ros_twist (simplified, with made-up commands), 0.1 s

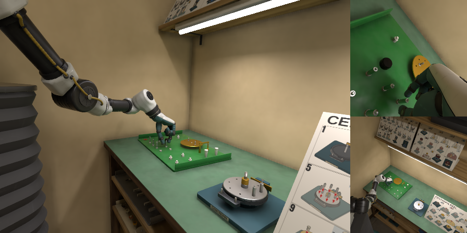R 612 -255 39, -10 -17 -98, 87 -50 0, 7, tips 15 31 124, 16 62 126, 7 44 74, -10 40 66, -21 39 60. Base. Camera -162 -671 323, 88 43 -19, 44 -90 4

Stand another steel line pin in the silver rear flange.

twist: {linear: {x: 0.000, y: 0.000, z: 0.000}, angular: {x: 0.00, y: 0.00, z: 0.00}}
gripper: {position: 0.002}
thumb: {thumb_x: -0.001, thumb_y: 0.050, thumb_z: 0.000}
index: {index_x: -0.001, index_y: -0.046, index_z: -0.001}
middle: {middle_x: 0.000, middle_y: 0.000, middle_z: 0.000}
ring: {ring_x: 0.000, ring_y: 0.000, ring_z: 0.000}
little: {little_x: 0.000, little_y: 0.000, little_z: 0.000}
cmd_vel: {linear: {x: 0.000, y: 0.000}, angular: {z: 0.00}}
